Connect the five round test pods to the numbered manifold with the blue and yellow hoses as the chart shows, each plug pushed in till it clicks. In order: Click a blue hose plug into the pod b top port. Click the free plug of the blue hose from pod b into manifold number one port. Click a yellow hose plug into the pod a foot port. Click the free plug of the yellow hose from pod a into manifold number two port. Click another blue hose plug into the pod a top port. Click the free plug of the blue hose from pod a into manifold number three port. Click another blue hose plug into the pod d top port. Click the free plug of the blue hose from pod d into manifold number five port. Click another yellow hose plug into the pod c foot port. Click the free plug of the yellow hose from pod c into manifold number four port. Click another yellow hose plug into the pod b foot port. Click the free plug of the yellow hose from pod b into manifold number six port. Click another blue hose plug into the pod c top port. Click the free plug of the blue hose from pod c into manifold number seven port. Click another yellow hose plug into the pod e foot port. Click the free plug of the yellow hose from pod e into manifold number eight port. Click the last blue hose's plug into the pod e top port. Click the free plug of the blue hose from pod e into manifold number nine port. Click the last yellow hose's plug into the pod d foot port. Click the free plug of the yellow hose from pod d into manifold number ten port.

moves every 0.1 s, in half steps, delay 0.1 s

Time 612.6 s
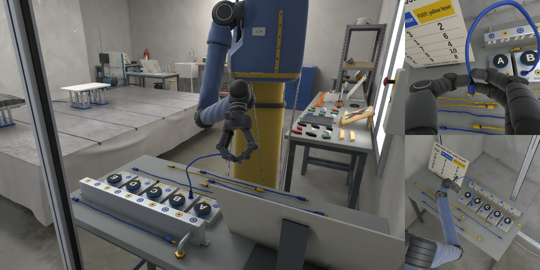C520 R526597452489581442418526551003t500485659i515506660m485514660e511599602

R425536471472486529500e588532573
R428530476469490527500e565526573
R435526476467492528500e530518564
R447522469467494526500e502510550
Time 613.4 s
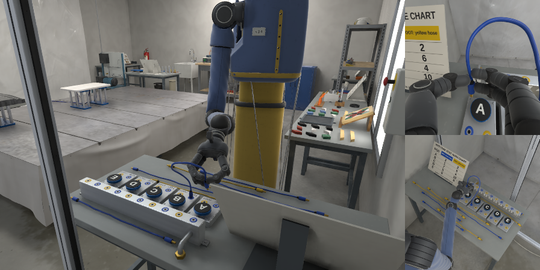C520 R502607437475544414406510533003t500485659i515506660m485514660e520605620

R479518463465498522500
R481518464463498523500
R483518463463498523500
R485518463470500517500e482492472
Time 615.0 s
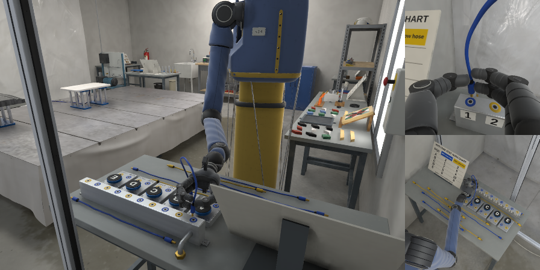C520 R494615420471513405405504530004t500484659i515506660m485514660e516603612

R504506505511500490500t500506497i500495498
R504506499505500496500
R499504496502500499500
R501504496i500496498
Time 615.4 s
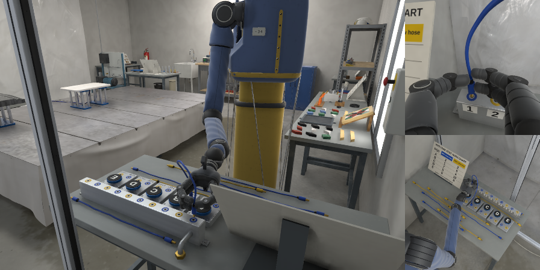C520 R494617420471520406405507531003t500484659i515506661m485514660e517603612

R501504496t500505497
R501504497
R502506499
R503506501
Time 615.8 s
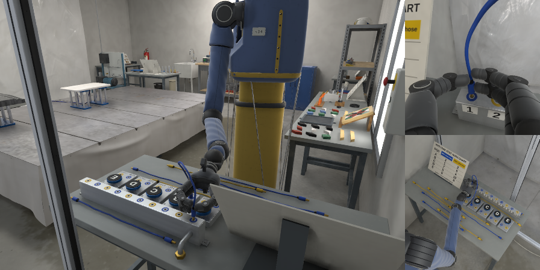C520 R494619419471520406405507531004t500484659i515506661m485514660e517603611

R503504501
hold
Rt500506497
Rt500507496i500495497m500495498
Rt500508496i500494497m500494498
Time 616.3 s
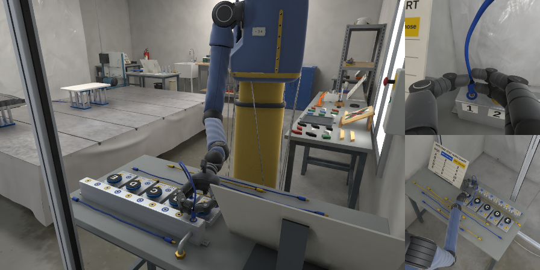C520 R494619419471520406405507531003t500484659i515506661m485514660e517603611

R501502504t500509495i500493496m500493497
R502508506t500510495
R501512504
R500514500i500493496
R500512500m500493497
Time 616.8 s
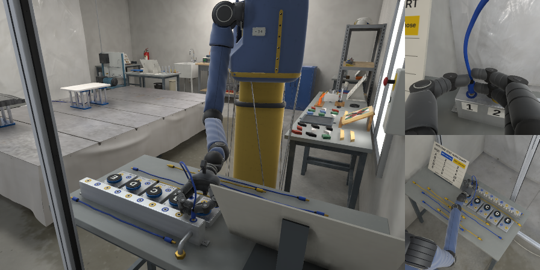C520 R493621420471520406405507531003t500484659i515506660m485513660e517603611

R502516506e494500500
R503520508e494500502
R501524504e497500497
R502524499
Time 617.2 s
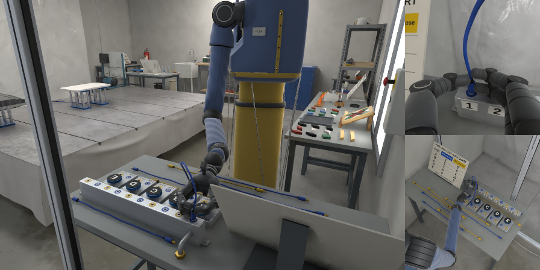C520 R494622420471519406405507531003t500484659i515506660m485513660e517602611

R502516499
R501510504
R501498504
R501494504
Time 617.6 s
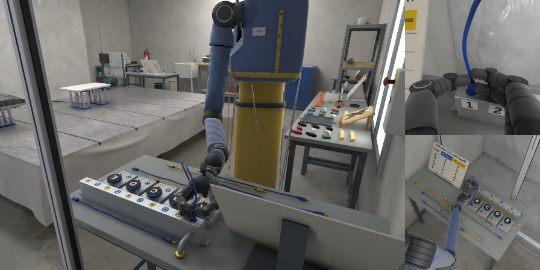C520 R493622420471520406405507531003t500484659i515506660m485513660e516603610

R501494502
hold
R503498503
R503500501
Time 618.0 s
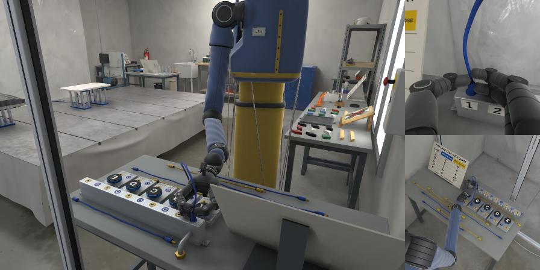C520 R493622420471520406405507531003t500484659i515506660m485513660e517603611

Rt500507496i500495497m500495498
hold
Ri500494497
Rt500508495m500494497
Rt500506496i500497497m500496498
R501498504t500499498i500506499m500502499
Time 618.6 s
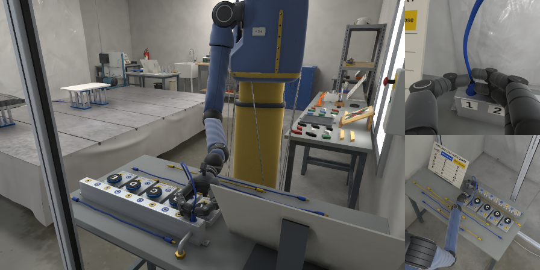C520 R493622420471520406405507531003t500484659i515506660m485513660e517603611

Rt500493501i500515500m500508500
Rt500492501i500515500m500509500
Rt500492501i500512500
R503496501t500496499
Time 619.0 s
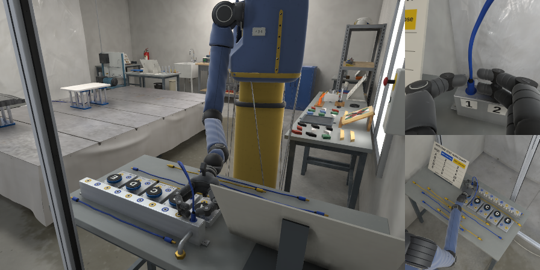C520 R493623420471520406405507531022t500476660i515521660m485521660e517603611

Rt500499499i500502500
Rt500501499
hold
R503496503
R504496505
R504496507
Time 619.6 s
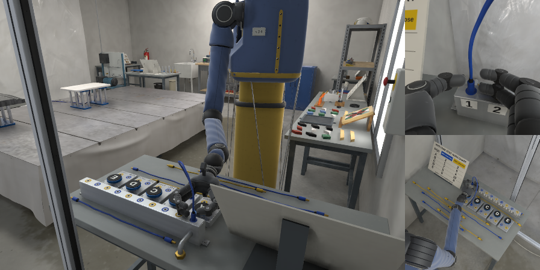C520 R494622420471520406405507531024t500476658i515523660m485523660e517603611

R508494518
R515490533
R532482557505500502500e502510550
R549474576512498504500
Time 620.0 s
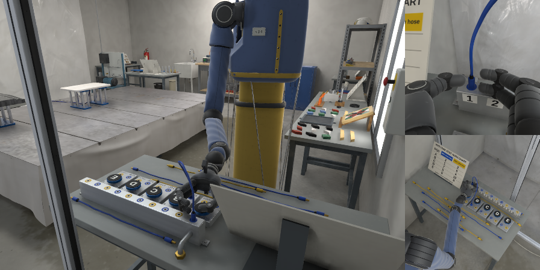C520 R497621427471521407405506531024t500476658i515523660m485523660e517604618

R564468584518496509500
R574466581525496513500
R581466576528494514500e518506540
R583464571530492513500e517504530
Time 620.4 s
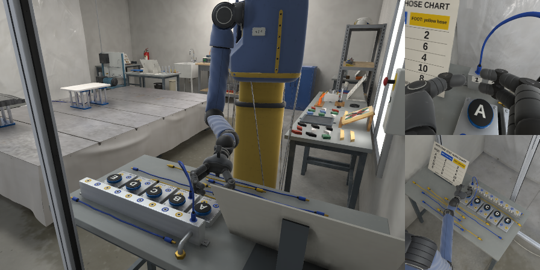C520 R511615444472534410404494527024t500476658i515523660m485523660e521606630

R574460574530492513500e517504524
R561450581530492515500e517502520
R531444585530492515500e499500517
R498440587530490513500e479498512
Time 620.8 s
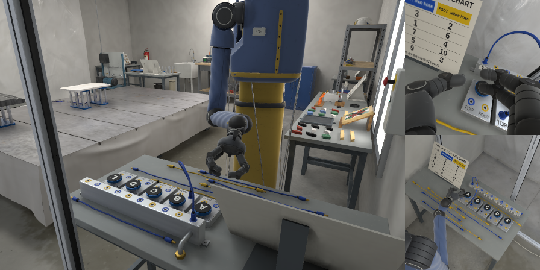C520 R522606460473549417404479519024t500476658i515523660m485523660e523607636

R463456584528490514500e456498513
R439480580529490516500e437494519
R419500566529490516500e424490519
R406510547529490516500e423486516
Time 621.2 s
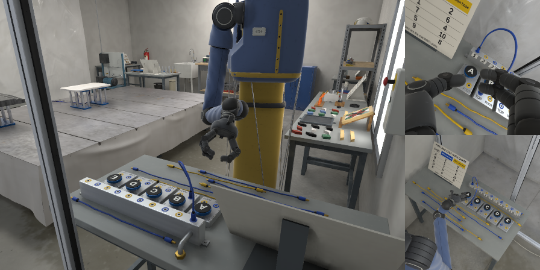C520 R511602476474561425406467506024t500476658i515523660m485523660e511605641

R397510527527488516500e437488509
R391504514526488514500e468494500
R389496508526488514500e510504486
R387492504526486514500e543508471
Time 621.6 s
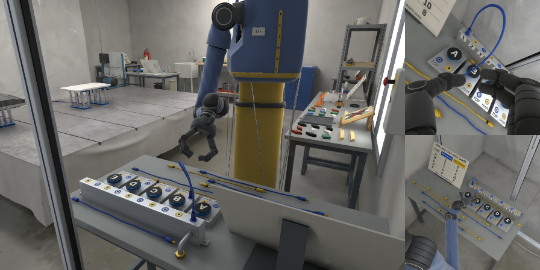C520 R488604480473571435410457491024t500476658i515523660m485523660e504604641

R393492502525486513500e560510454
R392492505525486511500e556506441
R393496509525486511500e546502431
R390498512525484511500e526498428
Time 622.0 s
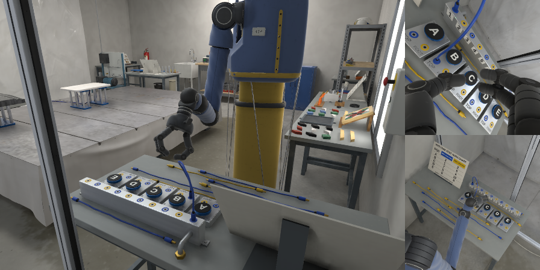C520 R465603481473580446416453473024t500476658i515523660m485523660e516605630

R393500515524484509500e511494427
R388498519526484508500e486488429
R395500521525484504500e483484425
R396500523525482504500e467480429
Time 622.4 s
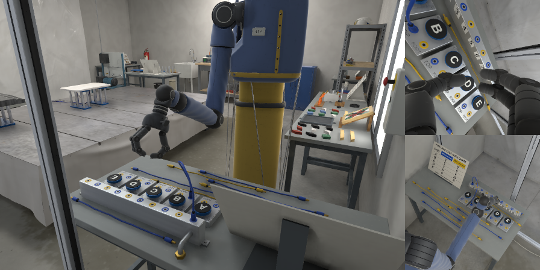C520 R442604485475587457423456455024t500476658i515523660m485523660e518604614

R395502527526482502500e457478430
R391502528525480500500e443474433
R394506530527480497500e436470437
R396508531526480495500e426466443
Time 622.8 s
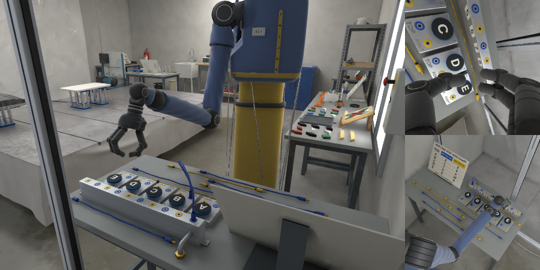C520 R419606490481594470431466437024t500476658i515523660m485523660e510599600

R397514533527480493500e419462449
R401522532527478491500
R403534531526478489500
R410546528526478489500
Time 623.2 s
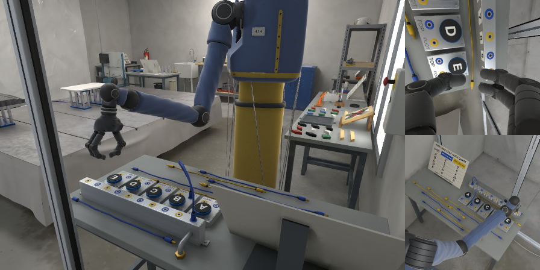C520 R398612497491599486440484422024t500476658i515523660m485523660e494591590

R420562525523480488500
R437574519520482489500
R459576516513488494500
R480566509
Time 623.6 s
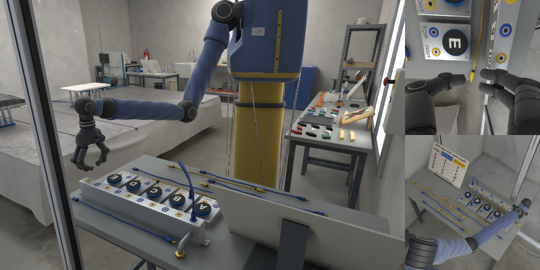C520 R383627501501600500450501413024t500476658i515523660m485523660e479584587

R496552506
R501534504
R506530500i500503503
hold
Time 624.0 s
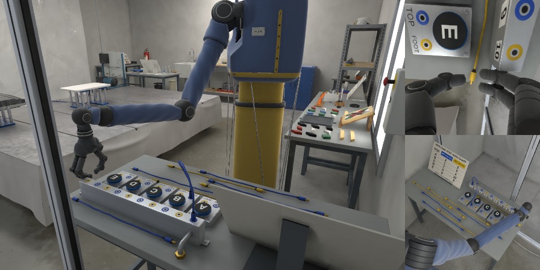C520 R382636503501600500450500414024t500476658i515522659m485523660e479584589

hold
Ri500501501
hold
R507504496500504500500
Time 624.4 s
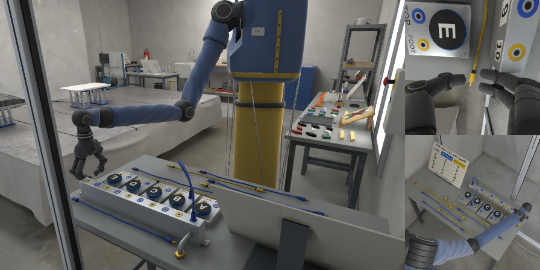C520 R382636502500600500449500414024t500476658i515522660m485523660e479584589

R506516494500512500500i500501501
R506522492503518501500
R506524494503520501500
R505526496501514502500i500501500
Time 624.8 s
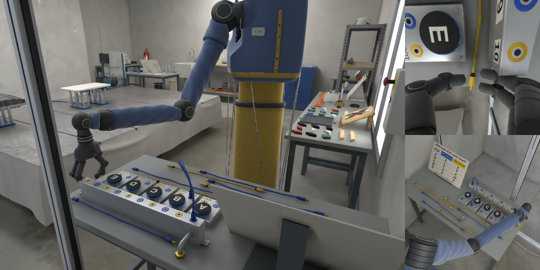C520 R382641501501600501440501420024t500476658i515523661m485523660e478584589

R504532499
R503528501
R503520501
R503508501
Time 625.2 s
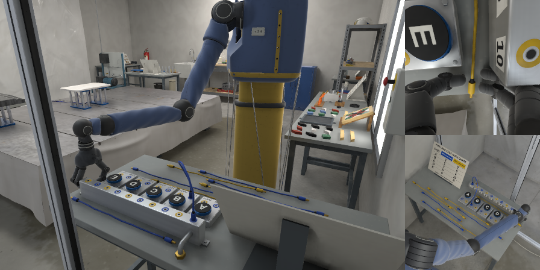C520 R382647501501600500438501422024t500476658i515523660m485523660e478584590

R504504501
hold
Ri500499500
Rt500502500m500499500
Rt500505500i500495500m500495500
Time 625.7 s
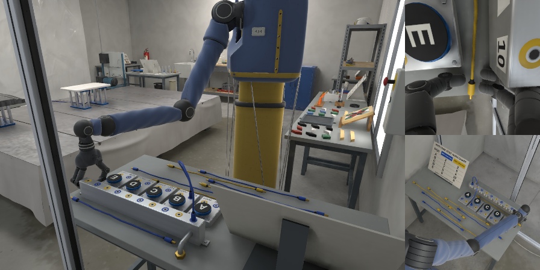C520 R382647501500600499438500422024t500476658i515523660m485523660e478585590

hold
Rt500504500m500495500
Rt500503500i500495500m500495500
Ri500496500m500495500
